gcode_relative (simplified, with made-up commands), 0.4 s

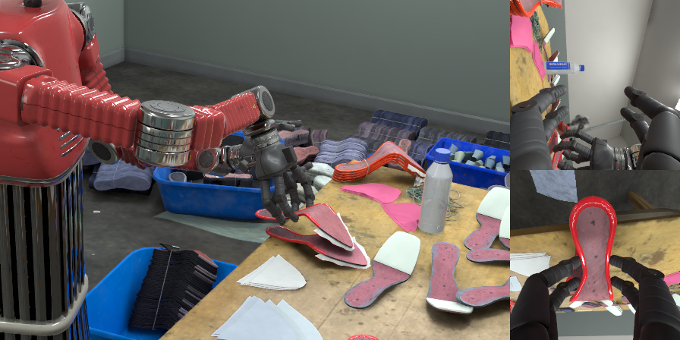R 603 -108 58, 44 -22 -87, 45 89 1, 39, tips 18 -26 146, 18 28 147, -18 32 146, -18 -31 146. L 600 119 114, 85 -36 37, -33 18 93, 85, tips 18 51 147, 18 -50 147, -18 -50 147, -18 50 147. Camera 603 -1710 827, -5 92 -39, 100 8 6

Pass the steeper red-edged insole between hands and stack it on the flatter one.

T1 G91 G1 X0.2 Y-1.4 Z-6.4 A0.0 B0.0 C0.0 S24.0
T2 G91 G1 X2.3 Y6.2 Z1.0 A0.0 B0.0 C0.0 S118.5
T2 M100 (thumb) 0.0 13.6 0.2
T2 M100 (index) 0.0 -14.3 0.3
T2 M100 (middle) 0.0 -14.3 0.2
T2 M100 (ring) 0.0 14.3 0.2
